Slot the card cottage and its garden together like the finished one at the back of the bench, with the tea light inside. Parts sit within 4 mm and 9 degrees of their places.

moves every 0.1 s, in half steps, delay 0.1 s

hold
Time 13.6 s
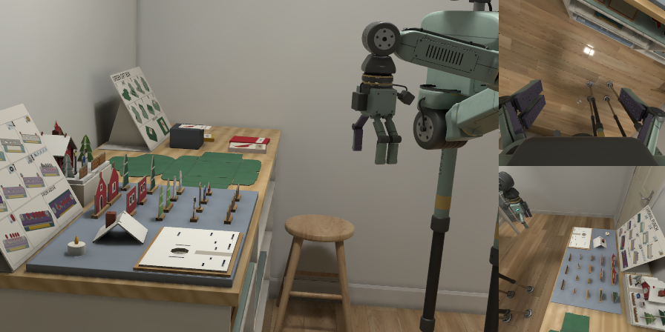C512 R567571610500600500468500595120e654532621

Re497510494
Re496526487
hold
hold
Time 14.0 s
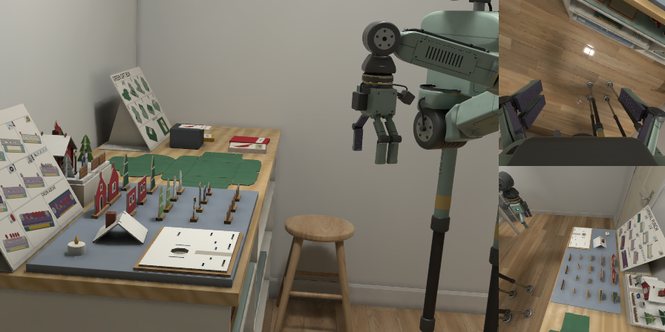C512 R567571610500600500468500595120e654534620

hold
hold
B504502500
B512507500
B523512500
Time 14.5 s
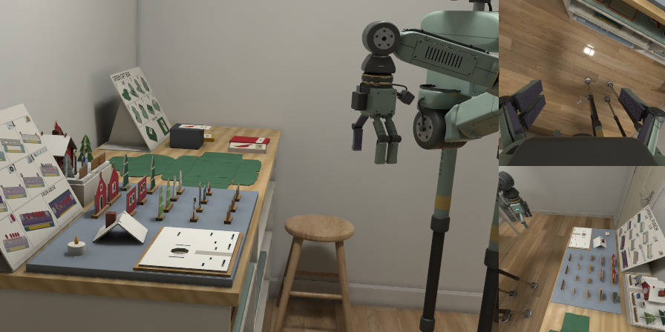C512 R567571609500600500468500595120e653535619

B533518500
B541523500
B548527500
B555530500
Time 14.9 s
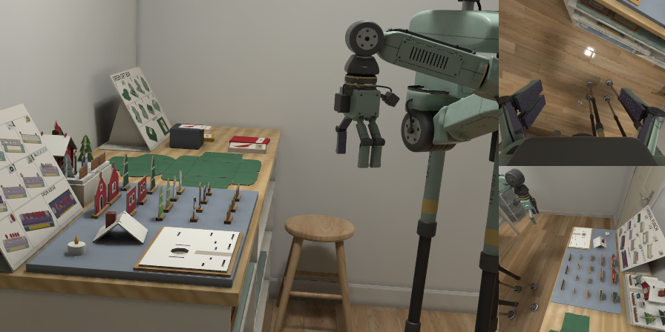C512 R555571597500600500468500595120e643535609

B559532500
B561533499
B560533499
B556531500
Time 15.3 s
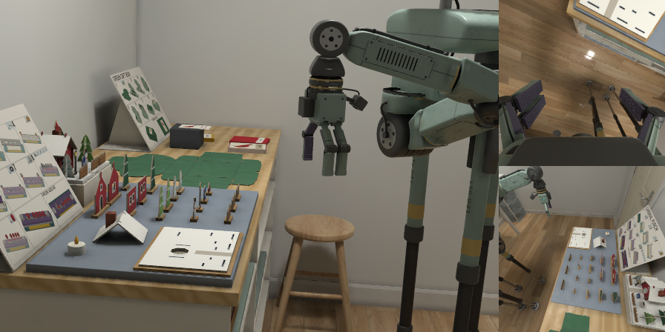C512 R536571576500600500469500595120e624535589

B552529500
B547526500
B540522500
B532517500
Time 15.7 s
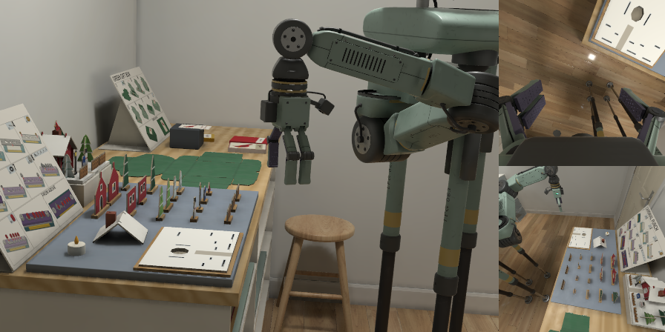C512 R519571558500600500469500595120e607535570

B522512500
B512507500
hold
hold
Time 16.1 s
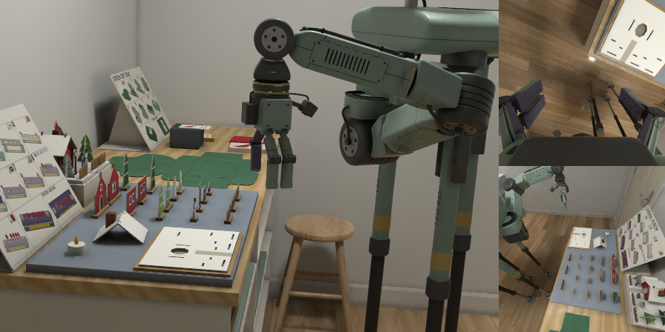C512 R512571551500600500469500595120e599535561

hold
hold
hold
hold
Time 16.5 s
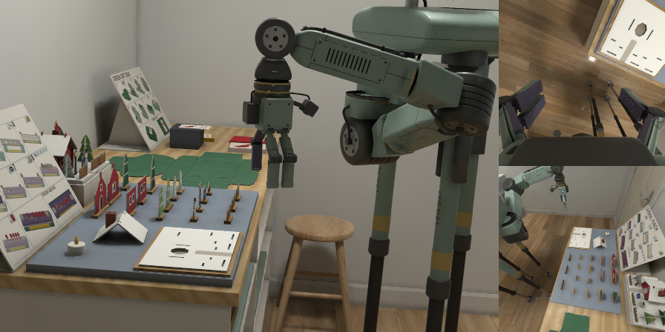C512 R513571551500600500469500595120e599535561

hold
R484504504500498500460
R466510511500496500460
R440518519500492500460
R422526526500490500460e434492487
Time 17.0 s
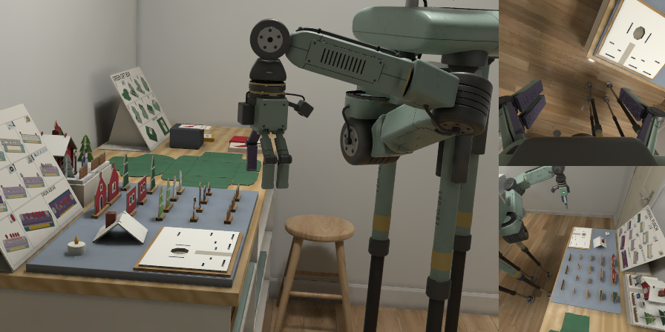C512 R509572552500600500467500594117e596535560

R408530532500490500460e418490488
R405530532500488500460
R404528533499488501460
R401530533499488501467
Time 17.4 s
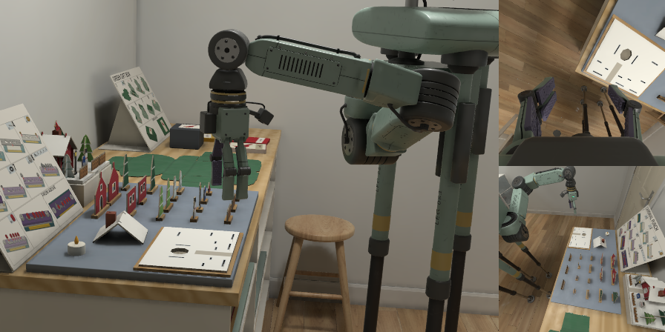C512 R492578558501600500460500592084e580534558

R402530532499488501500e409502502
R402530532501488501500e408506506
R404530533500488503500e408506512
R404530533499488501500
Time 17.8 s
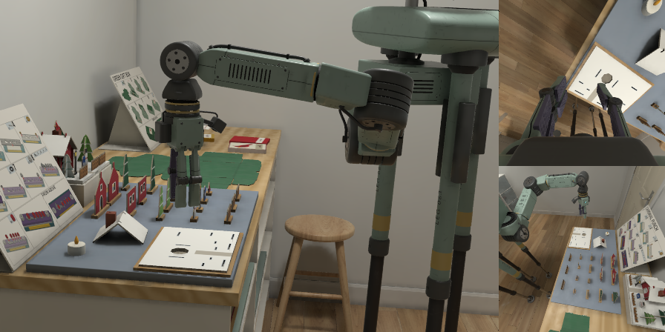C512 R471584565501600500452500588052e559535558

R402530532499488501500
R404532530501488501500
R401534533500488503500e408520532
R404534533499488501500e409518539
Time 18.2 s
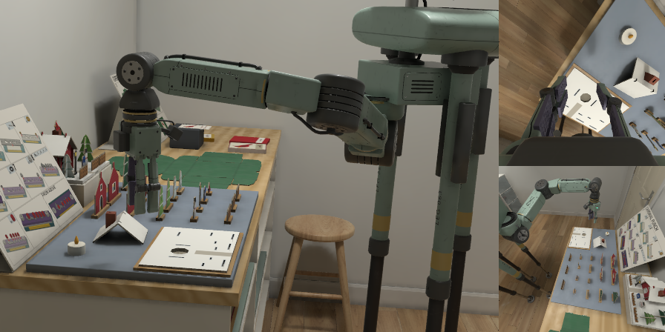C512 R450590572501600500444500583051e539539562

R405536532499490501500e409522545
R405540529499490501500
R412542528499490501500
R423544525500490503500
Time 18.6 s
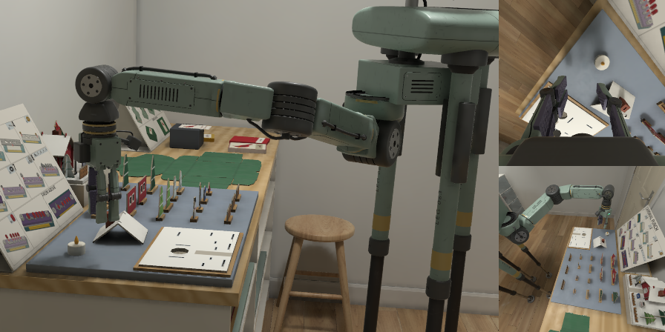C512 R430598579501600500438501578051e519543572

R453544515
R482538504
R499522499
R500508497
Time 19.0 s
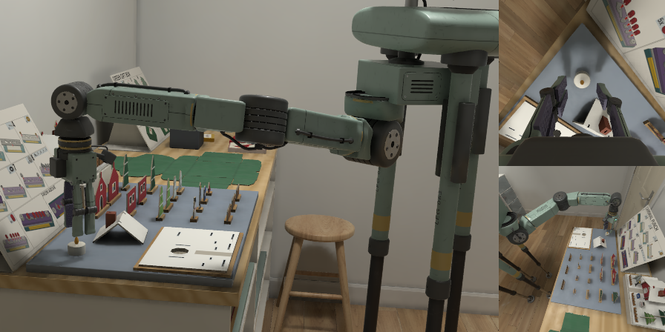C512 R419607583501600500435500576051e509550579

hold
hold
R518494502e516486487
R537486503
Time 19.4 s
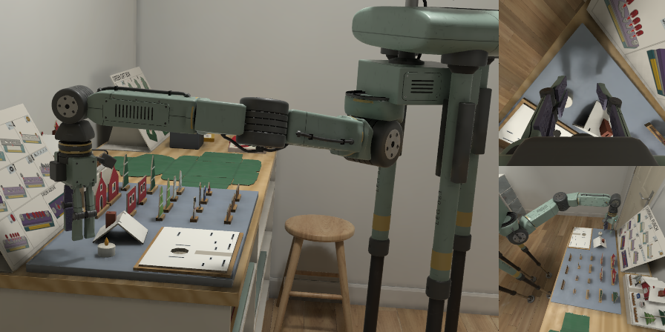C512 R419608582500600500435500576051e510551578

R561480502500498500500
R572484502
R555502502
R530520502e527500482
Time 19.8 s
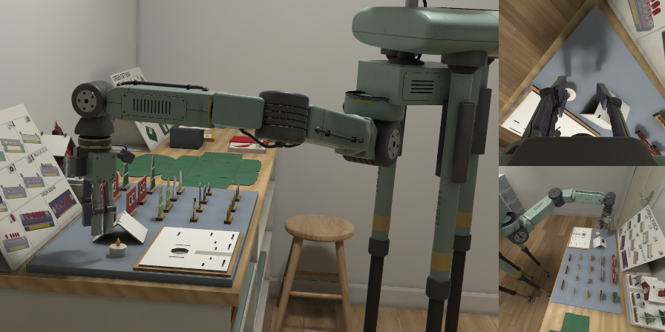C512 R430605583499600500434500575051e520546570

R511520503
R504508501
hold
hold
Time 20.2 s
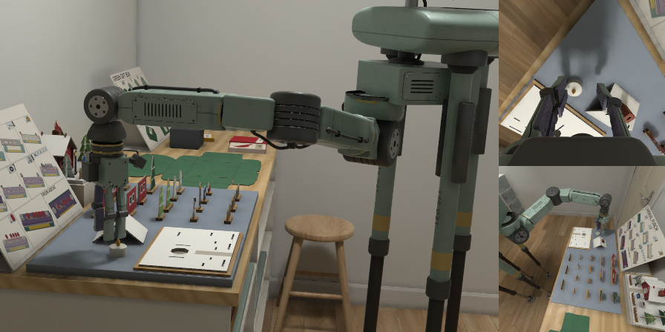C512 R434607583500600500434500575051e524546568

R521500499
R541500499
R534500497
R514500500
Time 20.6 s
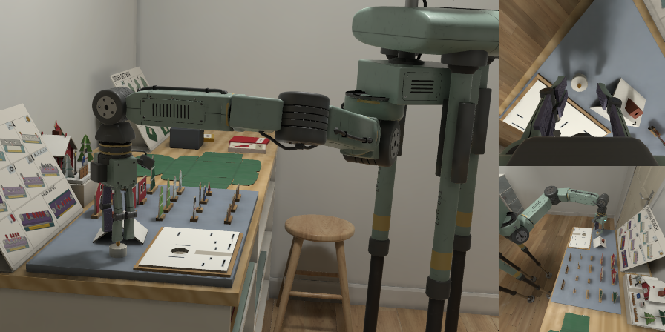C512 R440607583500600500434500575051e527546566

hold
hold
R499518499
R499534499
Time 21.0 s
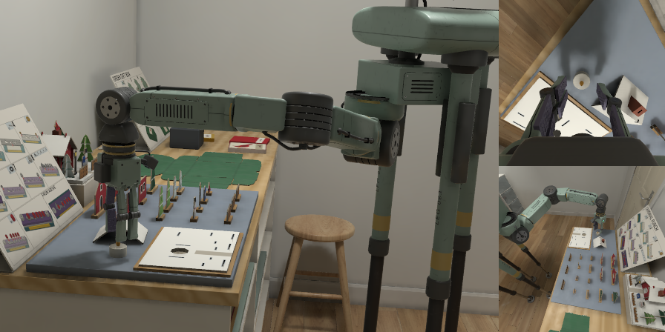C512 R440608583500600500434500575051e529546565

R500540500e500514497
R501530499e499508499
R500518500e501504499
hold
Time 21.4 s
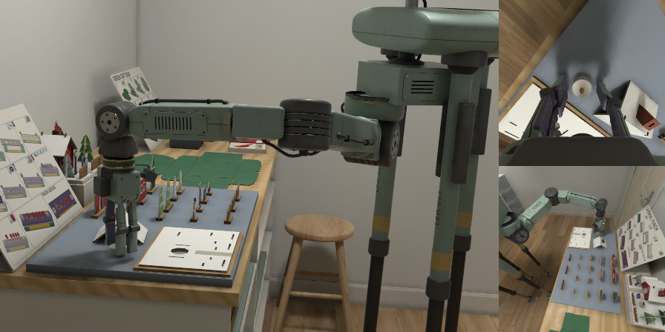C512 R440615583500600500434500575052e529549564

hold
R501500501500502500479
hold
R500500500500500500500
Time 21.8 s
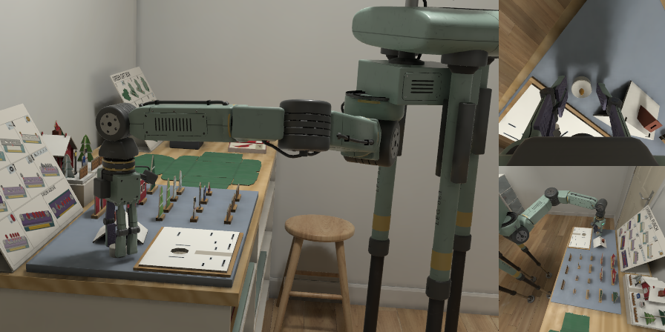C512 R440615583500600500435500576049e529549564

hold
hold
hold
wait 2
R503486500500498500500
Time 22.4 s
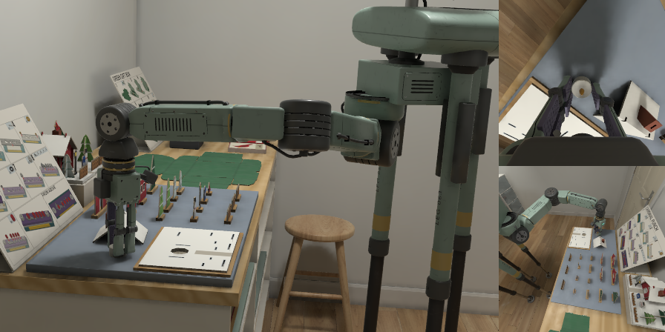C512 R440615583500600500434500575034e529549564

R508472500500494500500
R524468502500484500500
R538474505500472500500
R545480506500466500500
